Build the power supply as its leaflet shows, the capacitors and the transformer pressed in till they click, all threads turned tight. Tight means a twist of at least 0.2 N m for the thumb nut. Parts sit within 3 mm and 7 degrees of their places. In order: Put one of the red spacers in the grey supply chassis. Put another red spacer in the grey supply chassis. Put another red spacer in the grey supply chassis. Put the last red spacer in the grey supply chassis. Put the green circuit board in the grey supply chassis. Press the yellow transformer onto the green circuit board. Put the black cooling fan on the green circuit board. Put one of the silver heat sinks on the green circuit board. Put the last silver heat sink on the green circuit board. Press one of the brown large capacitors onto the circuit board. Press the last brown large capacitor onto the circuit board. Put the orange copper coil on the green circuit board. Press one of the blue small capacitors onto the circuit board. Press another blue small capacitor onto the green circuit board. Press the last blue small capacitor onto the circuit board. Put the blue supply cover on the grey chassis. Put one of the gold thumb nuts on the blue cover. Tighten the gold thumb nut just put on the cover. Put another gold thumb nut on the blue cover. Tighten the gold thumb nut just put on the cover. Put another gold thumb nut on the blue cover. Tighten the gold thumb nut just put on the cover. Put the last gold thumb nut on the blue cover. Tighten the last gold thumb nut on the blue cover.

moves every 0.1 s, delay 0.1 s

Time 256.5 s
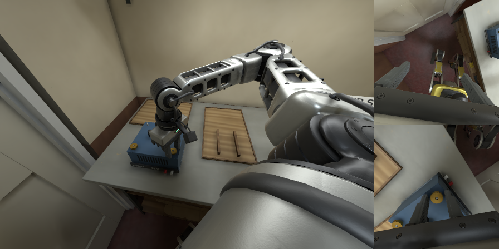C541 R487589313500600500452500412034e553525339 L422523239500600500574500567110e401485173 E458542

R500500500500457499500
R500500500500478500466e500498500
R500500500500511501500
R500500501500540500500
R500500500500553500500e500499500
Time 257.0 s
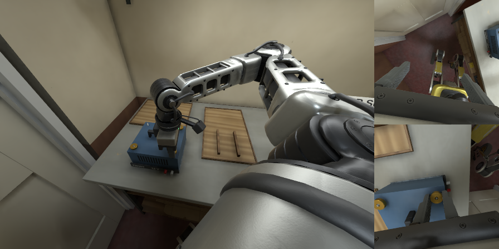C541 R487589313500600500484500401024e553525339 L422524239500600500574500567110e400485173 E458542

R500500500501556500500
R500500500500556500500
R500500500500556500500e501498500
R500500500500556500500
R500500500500556500500
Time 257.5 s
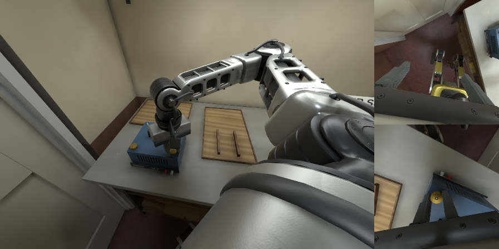C541 R487589313500600500407500463024e553524339 L422523239500600500574500568110e400485173 E458542

R500500500501557500500
R500500500501557500500e499498500
R500500500500556500500
R499500500500556500500
R499500500500556500500
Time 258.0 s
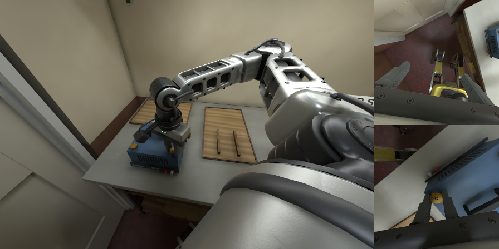C541 R487589313500600500421500561024e553524339 L422523239500600500574500567110e401485173 E458542

R499500500500556501500e501499500
R499500500501556501500
R499500500501556500500
R499500500500556500500e500499500
R499500500501556500500
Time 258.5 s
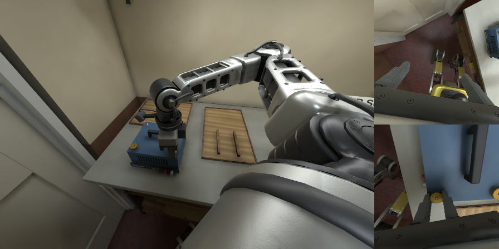C541 R487589313501600500511500599024e553525339 L422524239500600500574500567110e400485173 E458542

R499500501501556500500
R499500501501557501500
R499500501501557501500e501499500
R499500501501556500500
R499500501500556500500
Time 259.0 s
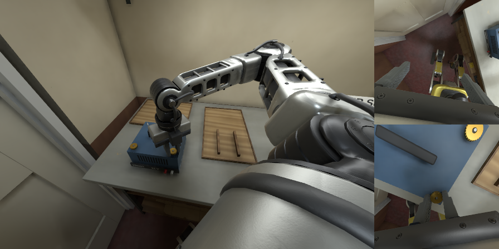C541 R487589313500600500587500550024e553525339 L422523239500600500574500567110e401485173 E458542

R499500501500556500500e501498500
R500500501501556500500
R500500501501554500500
R500500501500541500500
R500500501500521500510
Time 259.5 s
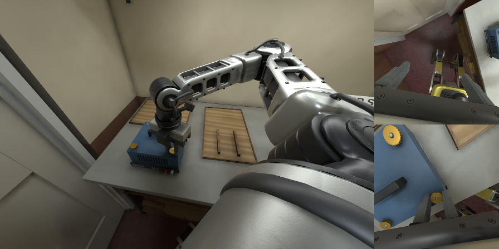C541 R487589313500600500584500446024e553524339 L422523239500600500574500567110e401485173 E458542

R500500501500487500500
R500500501500457500500e501497500
R500500500500442500500
R500500499500439500500
R500501499500439500500
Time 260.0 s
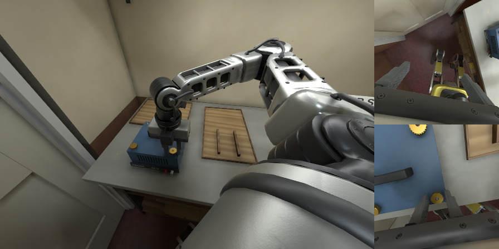C541 R486589313500600500600500496034e553524339 L422523239500600500574500567110e401485173 E458542

R500500500500439500500e500500500
R500500500500439500500
R500500500500439500500e501498500
R500500500500440500500
R500500500500440500500
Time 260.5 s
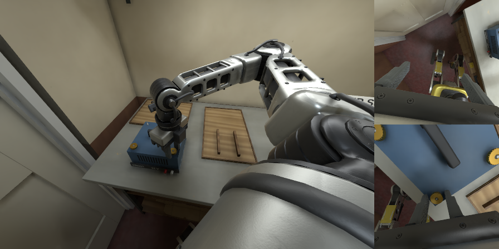C541 R486589313500600500547500588034e553524339 L422523239500600500574500567110e401485173 E458542

R500500500500439499500
R500500500500439499500e498497500
R500500500499439500500
R500500500499439500500
R500500500500439500500
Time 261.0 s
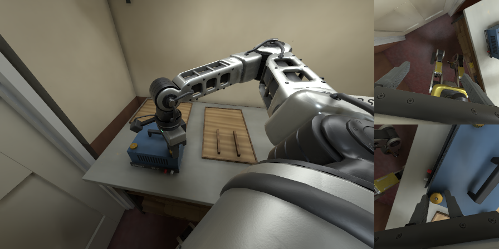C541 R487589313500600500442500581034e553524339 L422523239500600500574500567110e401485173 E458542

R500500500500439500500e500498500
R500500500500440500500
R500500500500440500500
R500500500500439500500
R500500500500439499500e498497500
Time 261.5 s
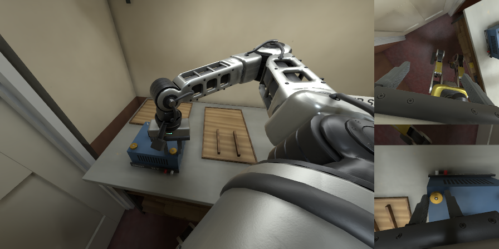C541 R486589313500600500401500483034e553524339 L422523239500600500574500567110e401485173 E458542

R500500500500439499500
R500500500500439500500
R500500500499439500500
R500500500500442500500
R500500500500457500500e500499500
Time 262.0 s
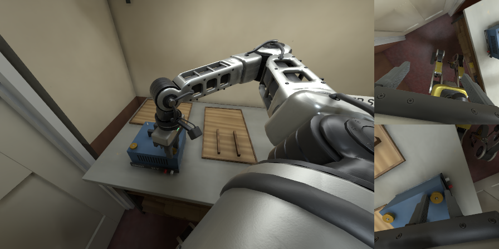C541 R486589313500600500472500404034e553525339 L422523239500600500574500567110e401485173 E458542

R500500500500474500500
R500500500500488500500
hold
hold
R500500500500525500466
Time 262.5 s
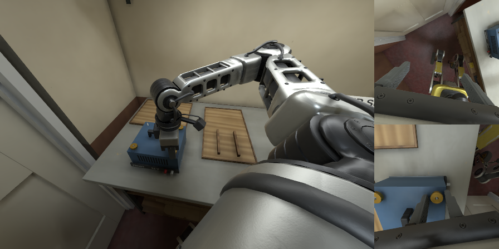C541 R486590313500600500506500400034e553525339 L422523239500600500574500567110e400485173 E458542

R500500500500550500500e500499500
R500500500500560500500
R500500500500561500500
R500500500500561500500e500499500
R500500500500561500500
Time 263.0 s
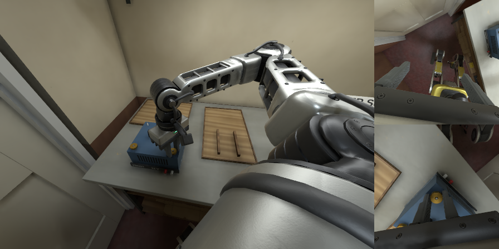C541 R486589313500600500425500434025e553525339 L422523239500600500574500567110e400485173 E458542

R500500500500561500500
R500500500500561500500e500498500
R500500500500561500500
R500500500500561500500
R499500500500561500500
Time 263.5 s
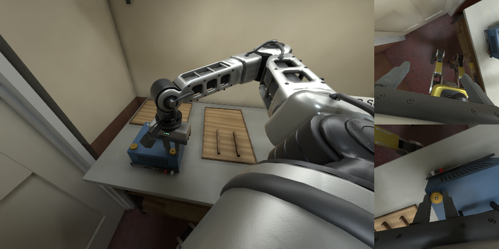C541 R487590313500600500408500539025e553525339 L422523239500600500574500567110e400485173 E458542

R499500500500560500500e499499500
R499500500500561500500
R499500500500561500500
R499500500501561500500e498498500
R499500500501561500500
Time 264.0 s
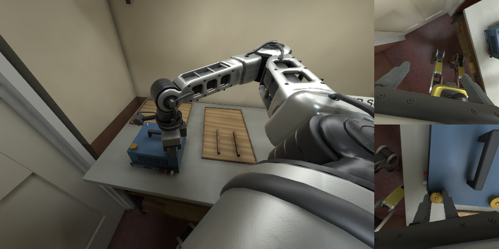C541 R487590313500600500495500600025e553525339 L422523239500600500574500568110e400485173 E458542

R499500500500561500500
R499500501501561500500
R499500501501561500500e498497500
R499500501501561500500
R499500501501561500500
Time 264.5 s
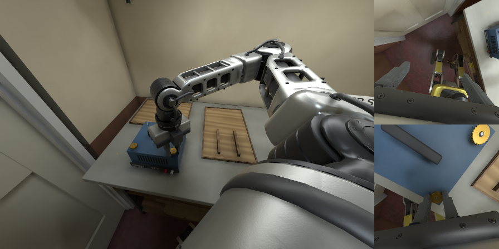C541 R487589313500600500588500548025e553524339 L422523239500600500574500567110e401485173 E458542

R499500501501561500500
R499500501501561500500e498497500
R500500501500558500500
R500500501500543500500
R500500501500522500510
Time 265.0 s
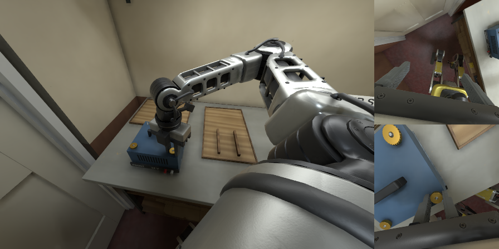C541 R487589313500600500588500453025e553524339 L422523239500600500574500567110e401485173 E458542

R500500501500487500500
R500500501500457500500
R500500500500442500500e499498500
R500500500500439500500
R500500500500439500500
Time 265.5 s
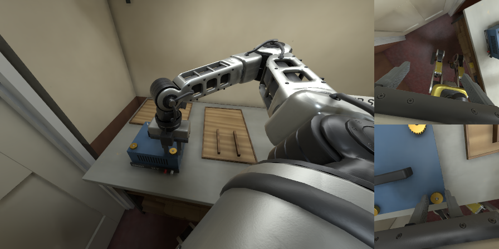C541 R486589313500600500600500495035e553525339 L422523239500600500574500567110e401485173 E458542

R500500500500439500500
R500500500500439500500e500499500
R500500500500439500500
R500500500500440500500
R500500500500440500500e501498500
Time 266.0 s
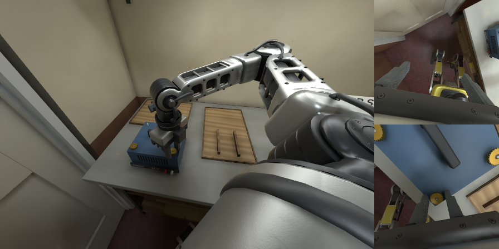C541 R486589313500600500548500588035e553524339 L422523239500600500574500567110e401485173 E458542

R500500500500439500500
R500500499500439500500
R500500500500439500500
R500500500500439500500e501497500
R500500500500439499500
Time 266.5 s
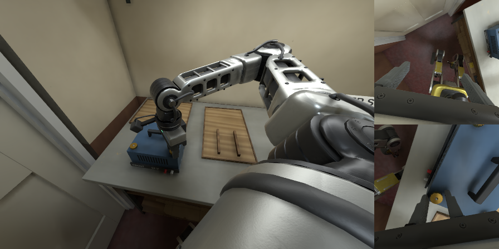C541 R486589313500600500442500581035e553525339 L422523239500600500574500567110e401485173 E458542

R500500500500439499500
R500500500499440500500
R500500500499440500500
R500500500500439500500e500498500
R500500500500439500500
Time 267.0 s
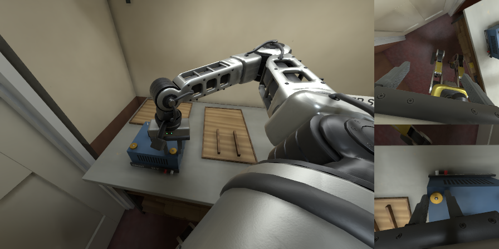C541 R486589313500600500401500484035e553525339 L422523239500600500574500567110e401485173 E458542

R500500500500439500500
R500500500500439500500
R500500500500439500500e500498500
R500500500500442500500
R500500500500457500500
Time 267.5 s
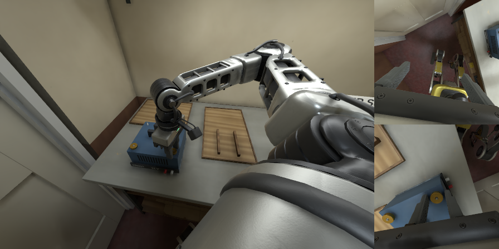C541 R487590313500600500472500404035e553525339 L422523239500600500574500567110e401485173 E458542

R500500500500478500477
R500500500500511500500
R500500500500541500500
R500500500500555500500e500499500
R500500500500557500500
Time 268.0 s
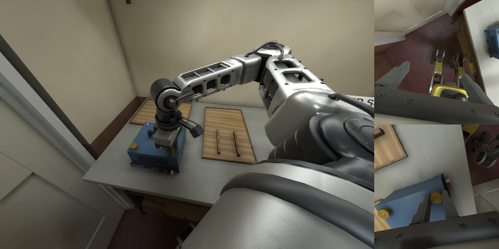C541 R486590313500600500473500404025e553525339 L422523239500600500574500567110e401485173 E458542

R500500500500557500500
R500500500500557500500e500499500
R500500500500557500500
R500500500500558500500
R500500500500558500500e497498499
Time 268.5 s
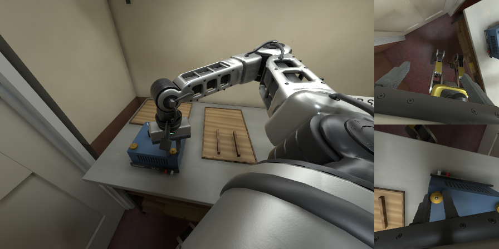C541 R487590313500600500403500475025e553525339 L422523239500600500574500567110e401485173 E458542

R500500500500557500500
R499500500500557500500
R499500500500557500500
R499500500500557500500e498498500
R499500500500557500500
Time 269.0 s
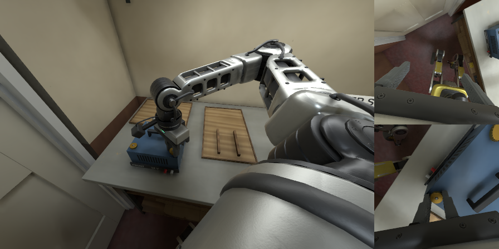C541 R487589313500600500439500579025e553524339 L422523239500600500574500567110e401485173 E458542

R499500500500558500500
R499500500500558500500
R499500500500557500500e499498500
R499500500500554500500
R499500501500541500500
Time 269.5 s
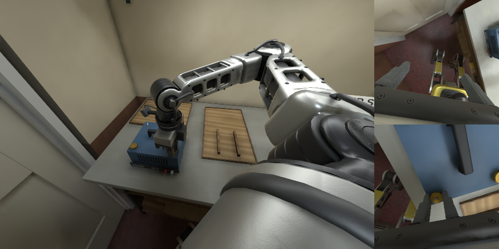C541 R487590313500600500538500592025e553524339 L422523239500600500574500567110e401485173 E458542

R499500501500526500500
R499500501501512500500
R499500501501504500500
hold
hold
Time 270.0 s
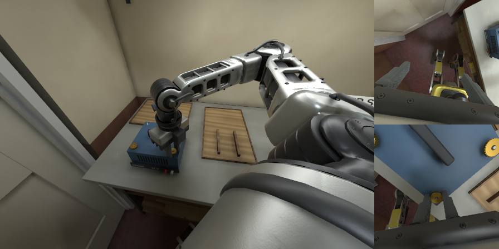C541 R487590313500600500567500575025e553525339 L422523239500600500574500567110e400485173 E458542

R499500501500512500500
R499500501500523500500
R499500501501524500500
R499500501501519500500
R499500501501511500500
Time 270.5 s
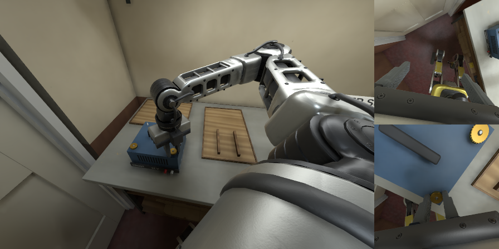C541 R487590313500600500585500553025e553525339 L422523239500600500574500567110e400485173 E458542

hold
hold
R499500501500512500500e500495500
R499500501500523500500
R499500501501524500500
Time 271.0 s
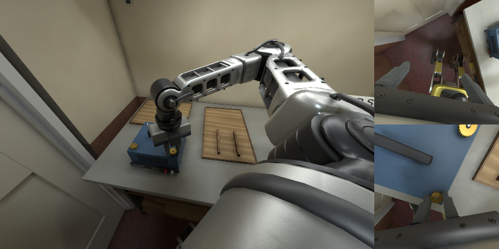C541 R487590313500600500593500537025e553524339 L422523239500600500574500567110e401485173 E458542

R499500501501520500500
R500500500500512500500
hold
hold
R500500499500513500500
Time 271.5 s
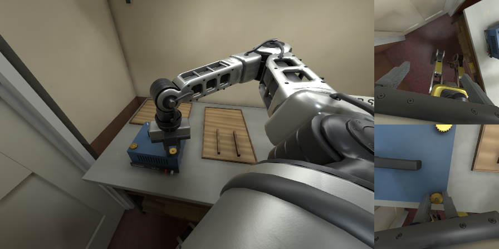C541 R487590313500600500599500515024e553524339 L422523239500600500574500567110e401485173 E458542

R500500499500526500500
R499500500500532500500
R499500501500532500500
R500500500500533500500
R500500500500533501500
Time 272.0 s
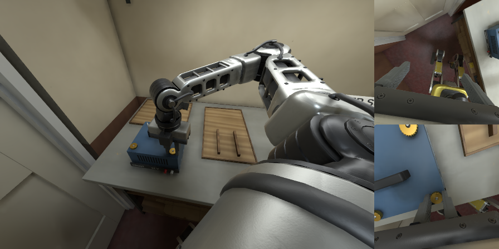C541 R487590313501600500595499469023e553525339 L422523239500600500574500567110e401485173 E458542

R499500500500528500500e499497500
R500500501500522500500
R500500501500513500500
hold
hold
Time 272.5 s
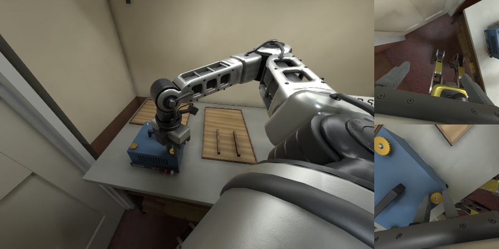C541 R487590313500600500578500437025e553524339 L422523239500600500574500567110e401485173 E458542

R499500500500501500510
R499500500500501500507
hold
hold
hold
R501497500
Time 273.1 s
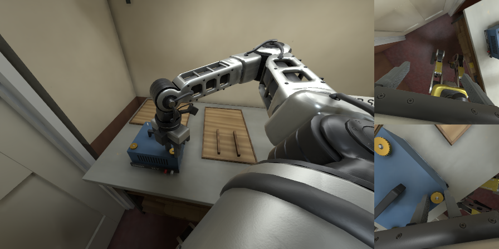C541 R486590313500600500577500436032e553524339 L422523239500600500574500567110e401485173 E458542

R500492500
R500481501
R499472506501498499500
R495474529504492497500
R490482553507485495500
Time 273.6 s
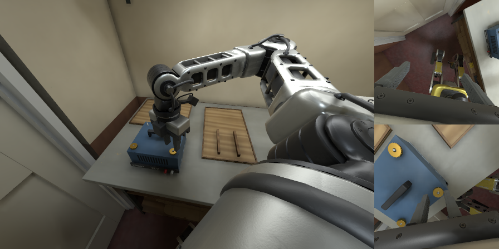C541 R486581315501600501579500438032e554522339 L422523239500600500574500567110e400485173 E458542

R488491568509481494500e491494501
R488498573511479495500e489496501
R487503574512478495500e488499502
R486507574512478496500e487501502
R485511574513479497500
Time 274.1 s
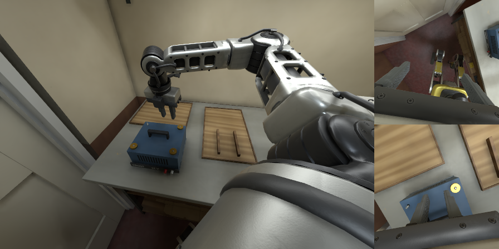C541 R479578351507598520595500470032e549519339 L422523239500600500574500567110e401485173 E458542

R486515574513479498500
R485516574513479499500
R484517574513478500500
R484517573513478501500
R484516571513479502500
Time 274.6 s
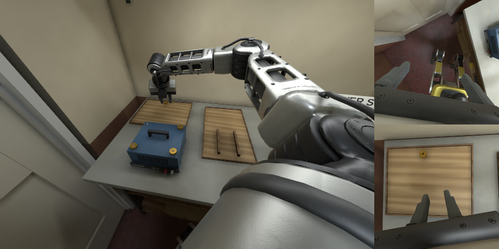C541 R471585390497591542600500508032e540524341 L422523239500600500574500567110e401485173 E458542

R485514564511481503500
R485514557510483503500
R487516548509486503500
R492524532506490502500
R496527518504494502500
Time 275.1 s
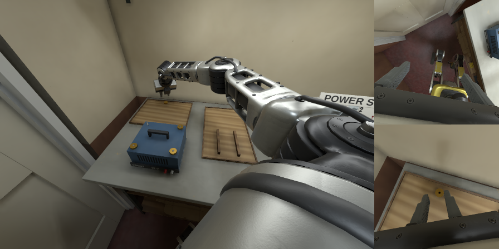C541 R464593420479582553593500537032e526534340 L422523239500600500574500567110e401485173 E458542

R498522507
R499513502
R500506500
hold
hold
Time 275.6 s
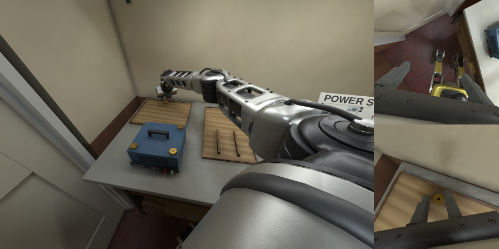C541 R464601423476581554591500541032e520541338 L422523239500600500574500567110e401485173 E458542

R500509500
R500516500
R499516499
R500509500
R500504500
